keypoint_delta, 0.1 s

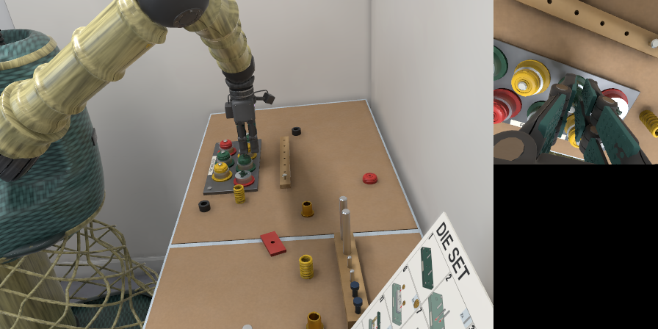R -71 594 1160, -1 100 0, 0 0 -100, 10. Base. Camera 676, -6 49 87, 99 13 0

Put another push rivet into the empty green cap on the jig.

R500505500500500489500500510 B500500500
